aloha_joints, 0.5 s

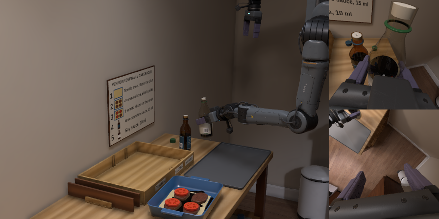R joints 153 44 -136 111 -76 37 -80, 446 -300 564, 6 2 -100, 71 -70 3, 94. L joints 0 1 -23 89 -1 -24 5, 569 18 162, 82 -37 -43, -38 -92 6, 68. Torso joints 730. Base. Camera -175 1927 790, 43 -86 -27, -89 -45 0
[-0.003, 0.012, -0.407, 1.551, -0.018, -0.421, 0.081, 0.72, 2.672, 0.771, -2.381, 1.943, -1.320, 0.648, -1.400, 1.00, 0.730, 0.000, 0.000, 0.000]

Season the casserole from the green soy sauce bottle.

[0.220, -0.105, -0.461, 1.110, 0.029, -0.248, 0.015, 0.62, 2.671, 0.772, -2.381, 1.942, -1.319, 0.648, -1.401, 1.00, 0.731, 0.000, 0.000, 0.000]
